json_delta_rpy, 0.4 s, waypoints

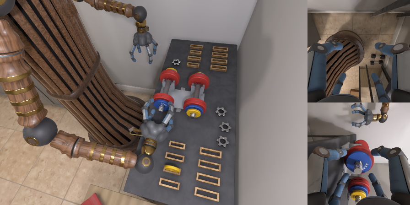R 438 -128 879, 0 100 -7, 70 5 71, 105, tips 0 -62 179, 63 0 178, 0 63 179, -62 0 178. L 211 307 800, 0 -14 -99, 71 70 -10, 136, tips 0 78 179, 77 0 179, 0 -78 179, -77 0 179. Base. Camera 583 -547 1621, -21 50 -84, 96 26 -9

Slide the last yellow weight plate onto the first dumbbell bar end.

{"right": {"position": {"x": 0.5, "y": -30.6, "z": 5.7}, "grip": 0.53, "thumb": {"thumb_x": 0.0, "thumb_y": -0.1, "thumb_z": -0.4}, "index": {"index_x": -1.0, "index_y": 0.0, "index_z": 0.0}, "middle": {"middle_x": 0.0, "middle_y": -1.2, "middle_z": -0.1}, "ring": {"ring_x": 0.1, "ring_y": -0.1, "ring_z": 0.1}}, "left": {"position": {"x": 0.0, "y": -0.2, "z": 0.2}, "thumb": {"thumb_x": 0.0, "thumb_y": 0.1, "thumb_z": 0.0}, "index": {"index_x": 0.3, "index_y": 0.0, "index_z": 0.0}, "middle": {"middle_x": 0.1, "middle_y": 0.4, "middle_z": 0.0}, "ring": {"ring_x": -0.5, "ring_y": 0.2, "ring_z": 0.0}}, "base": {"forward": 0.0, "left": -0.1, "turn_left": 0.0}}
